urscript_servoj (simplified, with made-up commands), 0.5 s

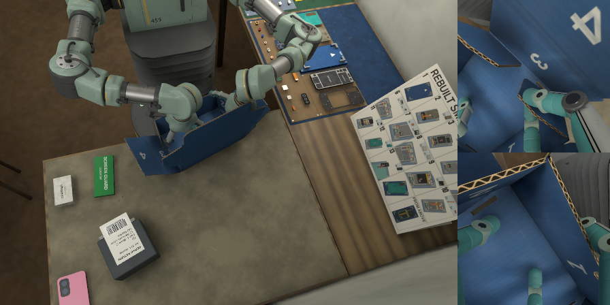R joints 100 16 -100 88 -105 111 80, 464 -51 874, -23 -6 -97, -68 72 12, 79, tips 0 -50 147, 39 22 149, -40 26 147. L joints 89 28 -77 90 -129 132 106, 493 126 904, -17 -5 -98, 0 100 -5, 74, tips 0 -5 140, 95 -55 129, -16 -13 147. Torso joints 253. Base. Camera 963 -97 1769, -38 18 -91, 28 96 7
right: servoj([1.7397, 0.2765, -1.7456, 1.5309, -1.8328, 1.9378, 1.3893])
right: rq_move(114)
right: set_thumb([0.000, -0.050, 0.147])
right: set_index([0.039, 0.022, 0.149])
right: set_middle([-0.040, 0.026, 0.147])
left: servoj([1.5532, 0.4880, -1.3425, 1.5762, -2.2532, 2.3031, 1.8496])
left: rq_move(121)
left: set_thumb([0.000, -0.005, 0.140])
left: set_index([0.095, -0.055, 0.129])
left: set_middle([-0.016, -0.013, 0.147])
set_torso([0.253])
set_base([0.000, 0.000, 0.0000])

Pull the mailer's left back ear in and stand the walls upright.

right: servoj([1.7247, 0.2732, -1.7541, 1.5167, -1.8306, 1.9352, 1.3784])
right: rq_move(117)
right: set_thumb([0.000, -0.051, 0.147])
right: set_index([0.028, 0.017, 0.147])
right: set_middle([-0.046, 0.024, 0.148])
left: servoj([1.5466, 0.4903, -1.3383, 1.5894, -2.2536, 2.3045, 1.8672])
left: rq_move(149)
left: set_thumb([0.000, -0.012, 0.134])
left: set_index([0.096, -0.056, 0.129])
left: set_middle([-0.005, -0.003, 0.141])
set_base([0.000, 0.000, -0.0003])
